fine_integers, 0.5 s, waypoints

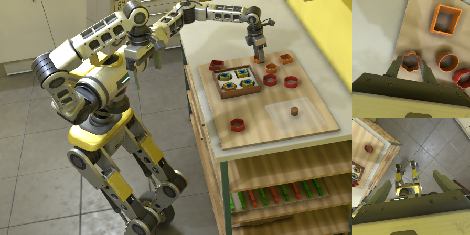R 315 -132 417, 0 0 -100, 0 -100 0, 110. L 335 638 39, 9 9 -99, 72 -70 0, 49. Base. Camera 1130 -1105 1247, -47 63 -62, 85 52 -11
31507,-13154,41683,-31397,30,7,11000,33511,63783,3870,-28416,-12038,-1771,4931,0,0,0

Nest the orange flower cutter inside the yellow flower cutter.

31511,-13148,41684,-31397,30,8,11000,33746,62797,8329,-28411,-12042,-1773,4628,-2,1,0
